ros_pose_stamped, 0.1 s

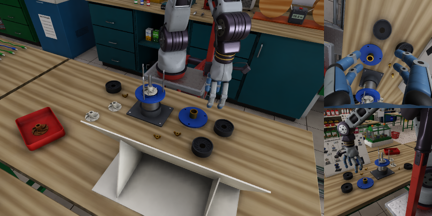R 640 305 155, 0 -1 -100, 94 35 0, 78, tips 18 -47 147, 18 46 147, -18 46 147, -18 -47 147. Base. Camera 1255 375 611, -68 -30 -66, -43 90 3
pose: {position: {x: 0.6396, y: 0.3049, z: 0.1555}, orientation: {x: 0.571, y: 0.821, z: -0.004, w: 0.004}}
gripper: {position: 0.0775}
thumb: {thumb_x: 0.0184, thumb_y: -0.0472, thumb_z: 0.1471}
index: {index_x: 0.0184, index_y: 0.0463, index_z: 0.1469}
middle: {middle_x: -0.0184, middle_y: 0.0464, middle_z: 0.1467}
ring: {ring_x: -0.0184, ring_y: -0.0468, ring_z: 0.1466}
base: {forward: 0.0000, left: 0.0000, turn_left: 0.000}

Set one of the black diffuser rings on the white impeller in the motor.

pose: {position: {x: 0.6364, y: 0.3496, z: 0.1075}, orientation: {x: 0.588, y: 0.809, z: 0.000, w: 0.003}}
gripper: {position: 0.0781}
thumb: {thumb_x: 0.0184, thumb_y: -0.0475, thumb_z: 0.1471}
index: {index_x: 0.0184, index_y: 0.0466, index_z: 0.1469}
middle: {middle_x: -0.0184, middle_y: 0.0468, middle_z: 0.1467}
ring: {ring_x: -0.0184, ring_y: -0.0467, ring_z: 0.1466}
base: {forward: 0.0000, left: 0.0001, turn_left: 0.000}
